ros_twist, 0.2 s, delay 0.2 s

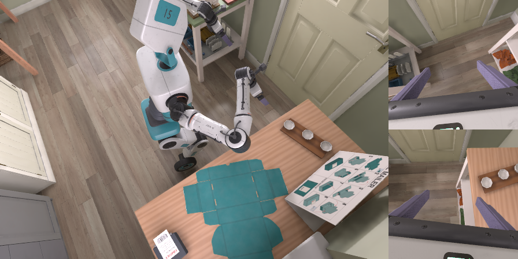R 485 -231 975, 50 0 -87, 0 -100 0, 128. L 487 228 975, 50 0 -87, -1 -100 0, 128. Base. Camera 12 -730 1954, 6 41 -91, 93 -35 -9

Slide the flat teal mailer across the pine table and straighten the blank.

right_twist: {linear: {x: 0.000, y: 0.000, z: 0.000}, angular: {x: 0.00, y: 0.00, z: 0.00}}
right_gripper: {position: 0.128}
left_twist: {linear: {x: 0.000, y: 0.000, z: 0.000}, angular: {x: 0.00, y: 0.00, z: 0.00}}
left_gripper: {position: 0.128}
cmd_vel: {linear: {x: 0.001, y: 0.000}, angular: {z: -0.52}}
